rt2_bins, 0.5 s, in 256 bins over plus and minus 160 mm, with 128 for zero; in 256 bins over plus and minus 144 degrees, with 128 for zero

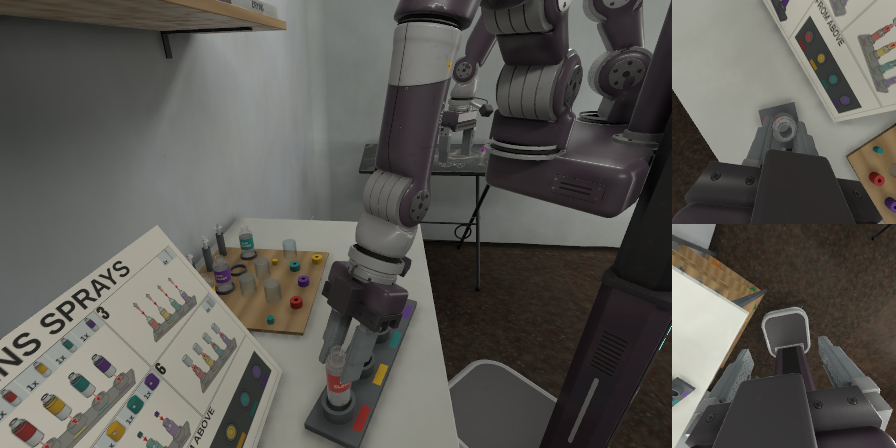R 349 -28 1019, 0 0 -100, 0 -100 0, 94. L 28 637 928, -3 43 -90, 100 7 0, 31. Base. Camera -230 824 1284, 73 -53 -44, -60 -80 -3

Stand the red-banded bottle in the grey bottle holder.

0 128 128 128 128 128 128 0 133 125 114 128 128 128 178 128 128 128
